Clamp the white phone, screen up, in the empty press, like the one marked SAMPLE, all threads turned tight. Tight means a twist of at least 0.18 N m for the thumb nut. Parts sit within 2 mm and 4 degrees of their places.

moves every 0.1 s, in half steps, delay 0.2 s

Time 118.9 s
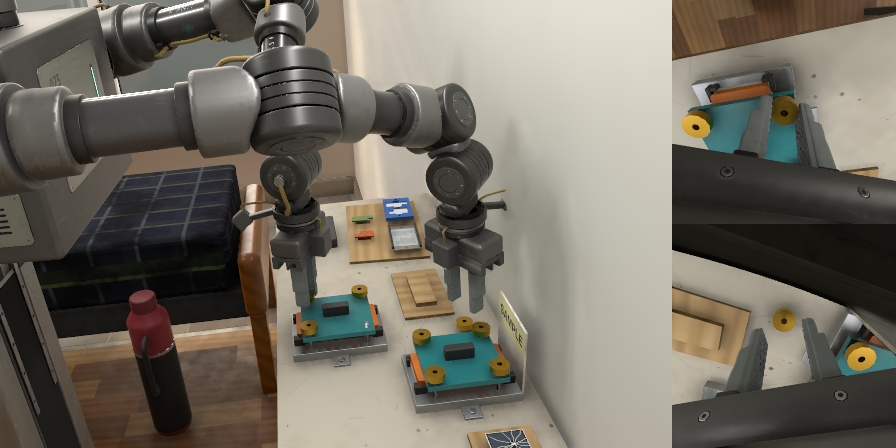C525 R538633453505600504560500420034e484542419 L478633463500600500542500591023e475527513

L497500504500624500500e500500500
L497500504500626500500e500500500
L497500504500626500500e500500500
L497500504500626498500e502506502
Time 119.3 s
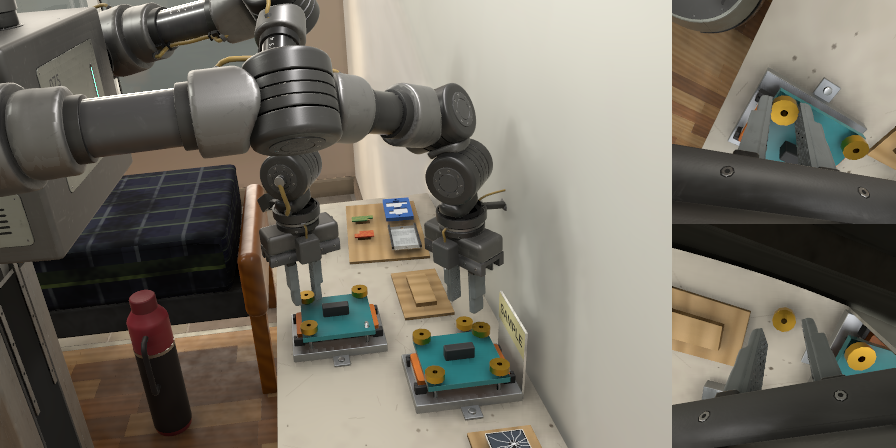C525 R538633453505600504560500420034e484542419 L478633463500600500595500530023e476527513

L499500504500626498500
L500500502500624500500e501500504
L500500502500624500500e500500500
L500500502500626500500
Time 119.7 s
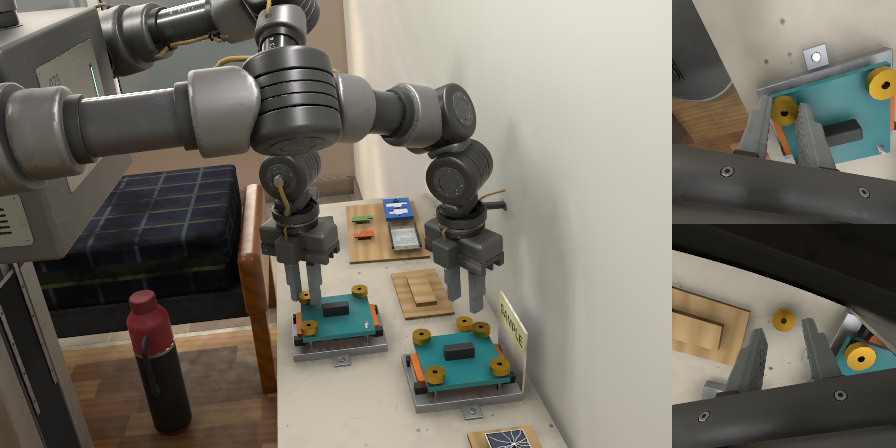C525 R538633453505600504560500420034e484542419 L477633463500600500585500448023e476527513

L500500502500626500500
L500500502500604500500
L500500502500558500500
L500500502500520500500
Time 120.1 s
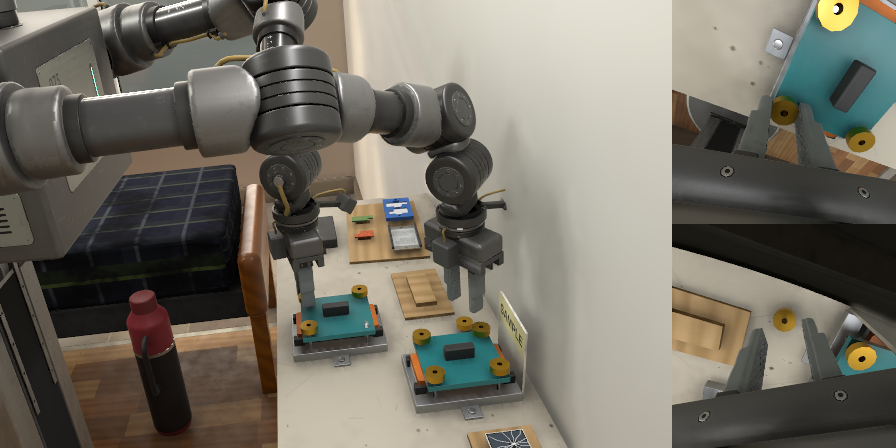C525 R538633454505600504560500420034e484542419 L477633463500600500517500401023e475525512

hold
hold
R500516500
R500534502
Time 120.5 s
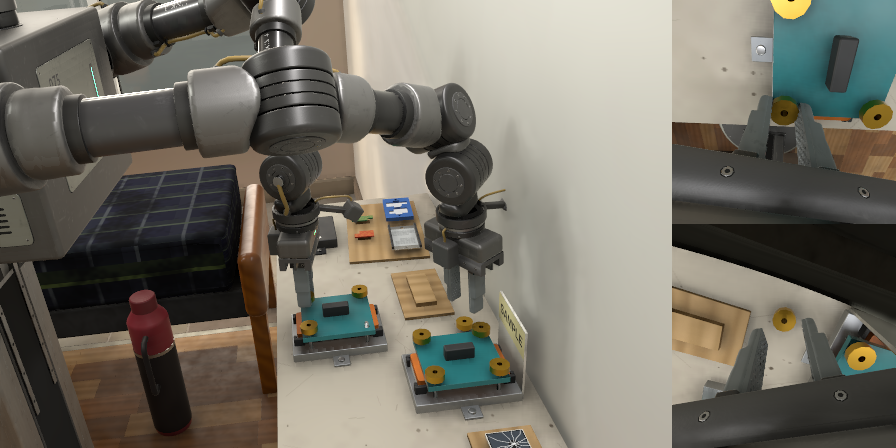C525 R538633453505600504560500420034e484542419 L477633463500600500491500400023e474523511

R498544502
R500540502
R500532500
R500524500
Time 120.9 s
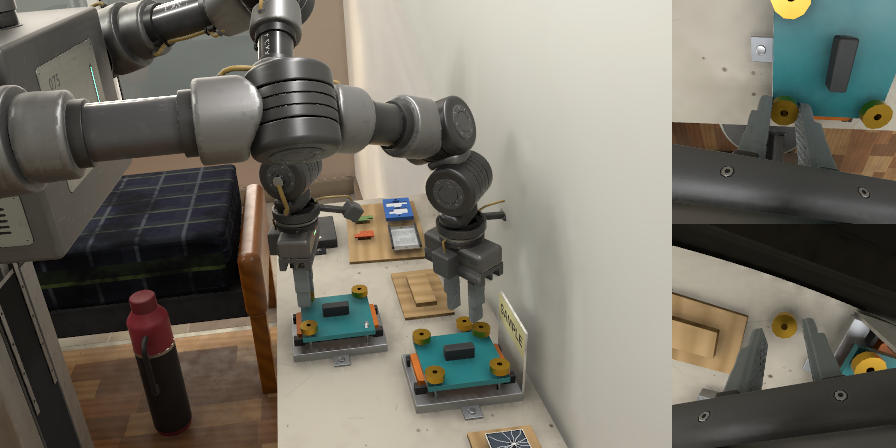C525 R538639454505600505560501420034e484546421 L477633463500600500491500400023e474523511

R500512500
hold
hold
hold
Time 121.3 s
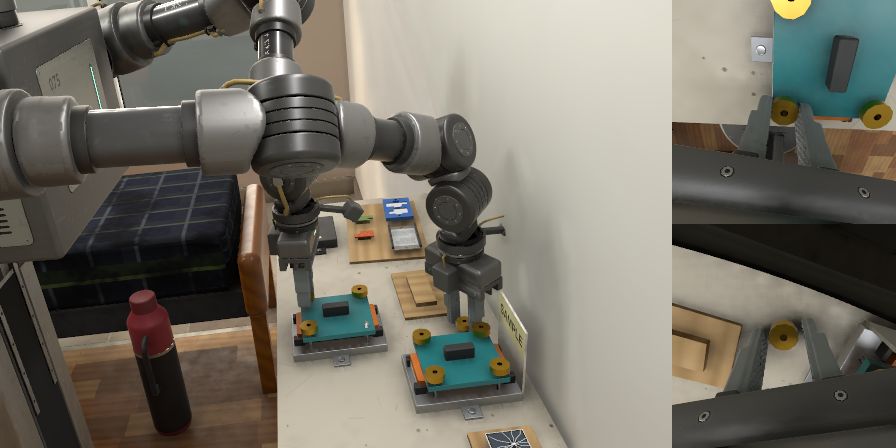C525 R538644453505600504560500420034e484550422 L477633463500600500491500400023e474523511

hold
R500500500498500500466 L500500502500500500513
hold
hold
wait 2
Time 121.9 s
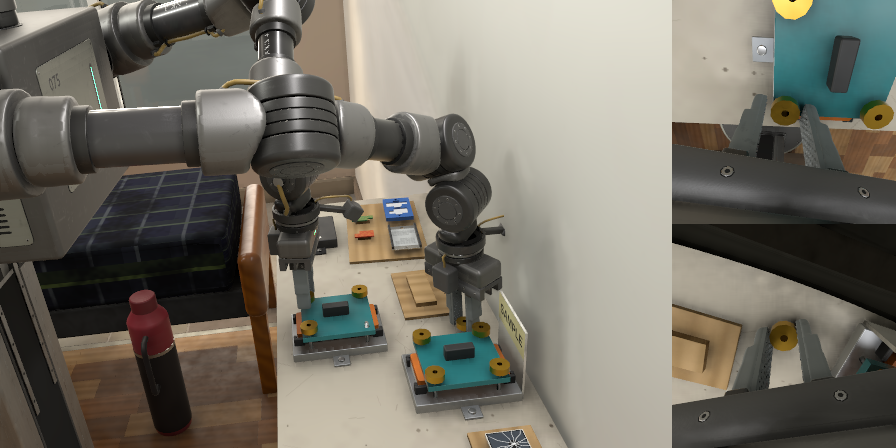C525 R538644453505600504560500420024e484550422 L477633464500600500491500400036e474523511

hold
R500482500 L499486504500494500500
R500452502 L499460514500484500500
R496424499500482498500 L500442543500476498500
R484416499500450500500 L501442582500472498500
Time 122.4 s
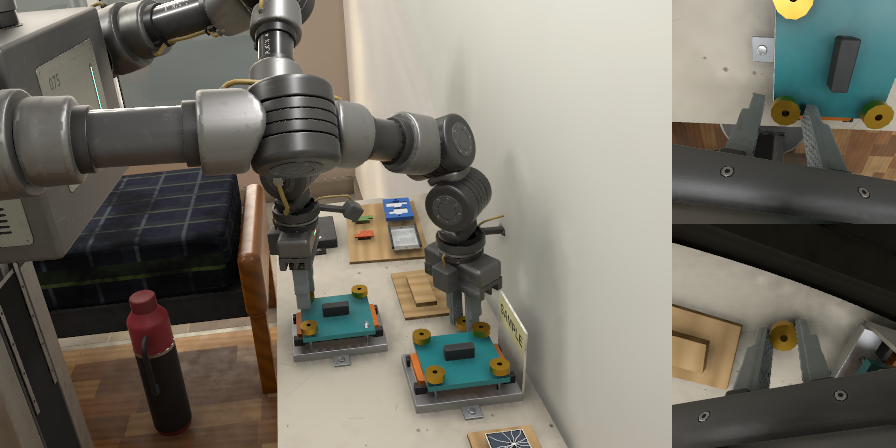C525 R538643454505600504560500420023e484550422 L477633464500600500492500400036e474523511

R476430498500416500500 L502452614500470500500
R470458497500392502500 L504460625500468502500
R469482494500380502500 L505464629500468502500
R469494494500376502500e497476481 L503464629500470500500e482462623
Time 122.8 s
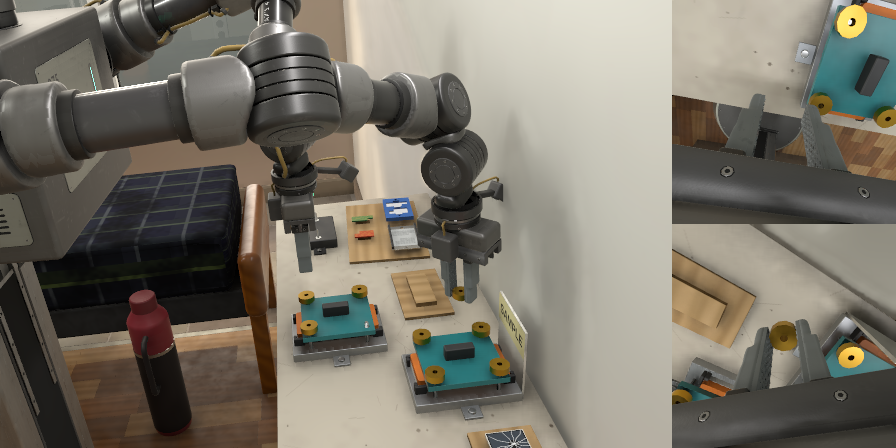C525 R536628453505600505580499441023e484537416 L478622477501600500510500401036e475514526

R467498492500376500500e499486484 L501464626502472500500
R465498492500374500500e500496488 L500462624502472500500
R467498492500374500500e499492494 L501468608502474500500
R469498492500374502500e498490498 L502476588500478500500
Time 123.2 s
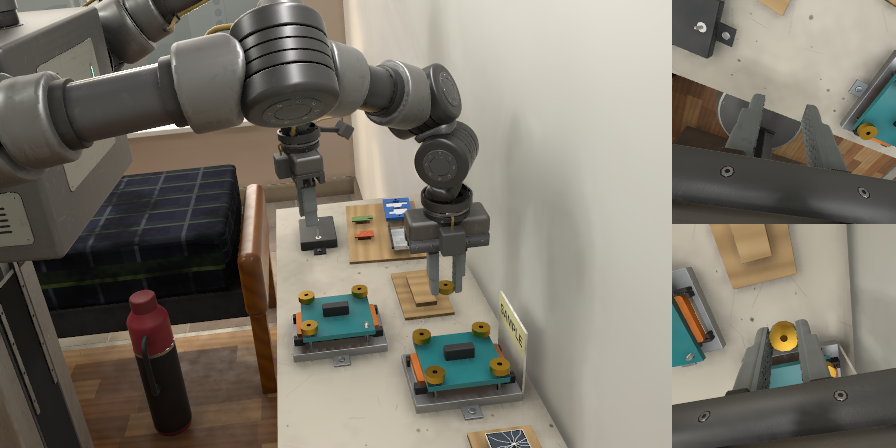C525 R529626452499600507598500519023e484531412 L479615502500600499531499405036e472506551

R469498492500374500500e498490498 L502484555500486500500
R469498490500374500500e499492496 L501492527
R469498490500374500500e498488500
R470498488500374502500e497484495
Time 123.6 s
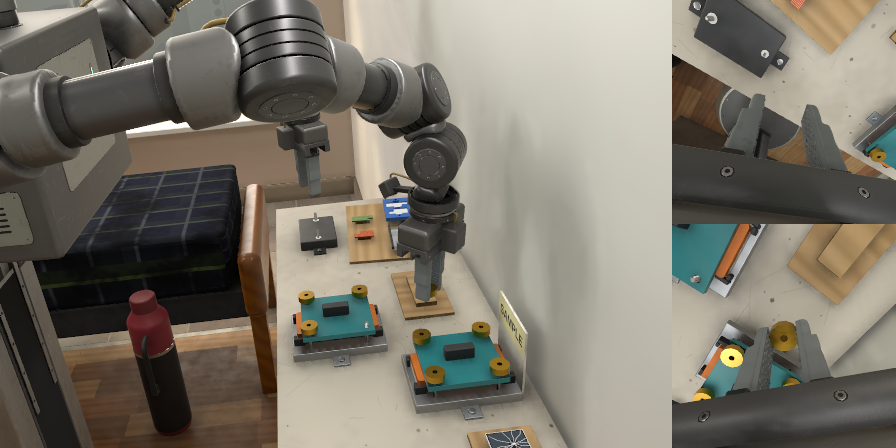C525 R523626451494600503550500586023e484529411 L479610520500600499545499410036e465503568

R469500490500374502500e497488493
R469498490500374500500e497484493
R471498493500374500500e497486491
R471496491500376500500e496480487
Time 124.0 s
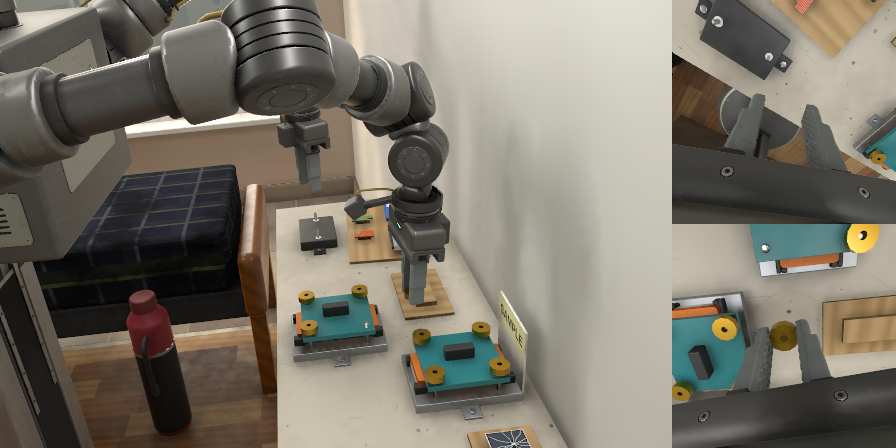C525 R517626449493600498468500595023e483527410 L479610521500600500545500411036e465502569

R471500491500374502500e497486485
R471498491500374502500e497484485
R470498495500374502500e497488481
R472496495502376500500
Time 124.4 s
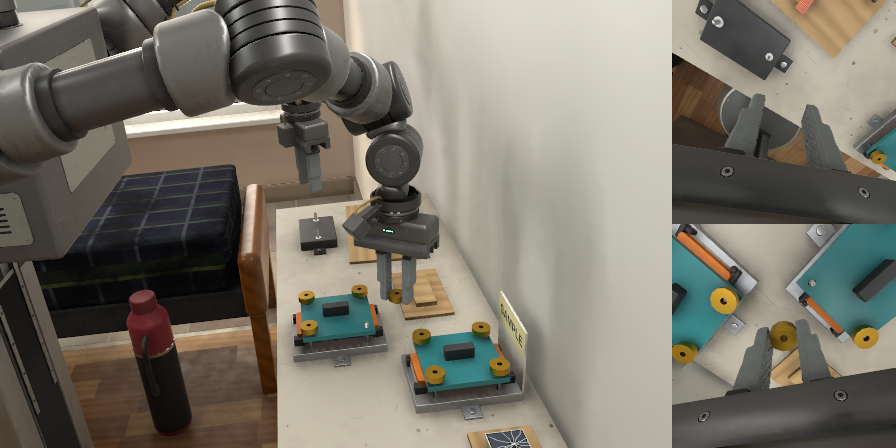C525 R511625447498600493408500539023e483524408 L479610521500600500545500411036e465502569

R471500493502374500500e496490475
R471498493500374500500e494484477
R472498495500378500500
R474498495500386502500
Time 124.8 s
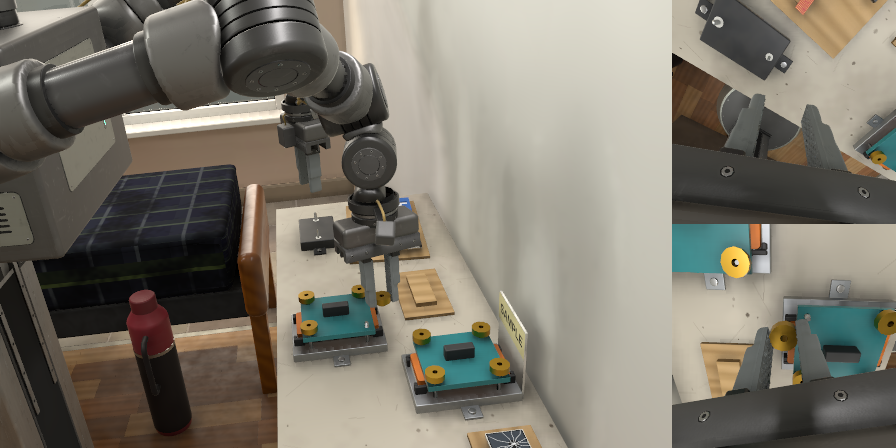C525 R505625446504600494415500447023e482520403 L479610521500600500545500411036e465502569

R480500498500414502500
R488498498500454500500
R496500499500484500500
hold
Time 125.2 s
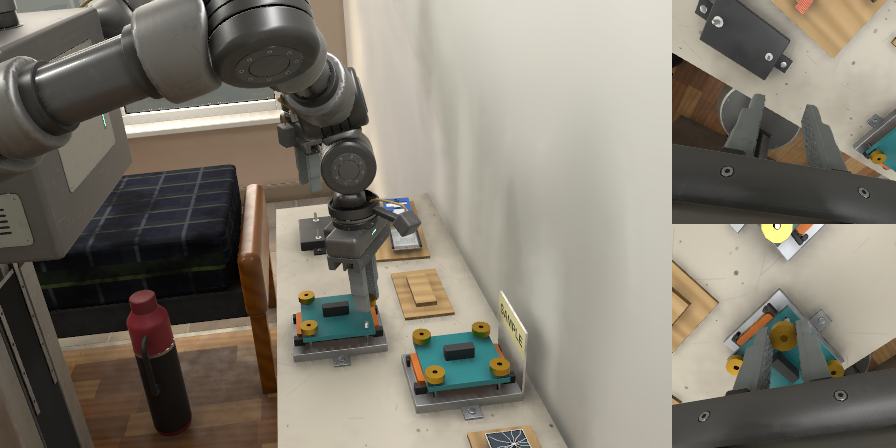C525 R501625445506600497464500407023e481517401 L479610521500600500545500411036e465502569

R500500500
R500502500500498500500
R500516500500486500500
R498530498500476500500
